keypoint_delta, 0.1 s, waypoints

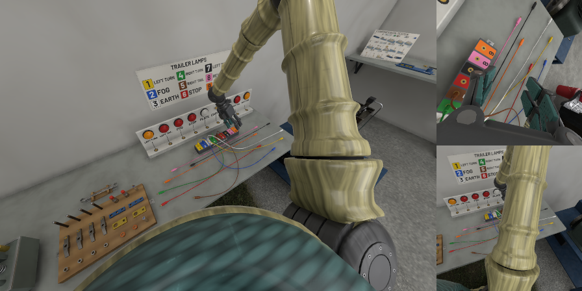R 97 593 685, 47 88 -1, 68 -37 -63, 62. Base. Head -26 49. Camera 747, 0 76 66, 100 0 0

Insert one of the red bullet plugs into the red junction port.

R524535460563461547543457518 E501500
